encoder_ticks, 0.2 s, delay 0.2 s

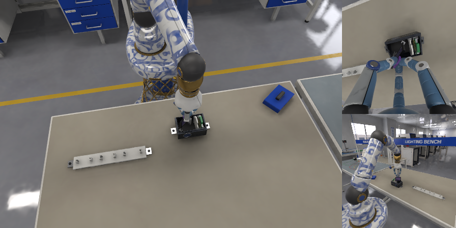R joints -10 29 20 93 -11 62 -25, 494 199 986, -3 -2 -100, 52 85 -3, 1, tips 0 -12 147, 6 4 145, -6 3 146. Torso joints 528. Base. Camera 898 199 1663, -51 -7 -86, -8 100 -4
1934,2375,2276,3106,1922,2754,1759,1,0,-12,147,6,4,145,-6,3,146,528,0,0,2048

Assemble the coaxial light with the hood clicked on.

1943,2400,2289,3131,1900,2708,1778,6,-1,7,136,-6,-9,135,10,-12,132,528,0,0,2048
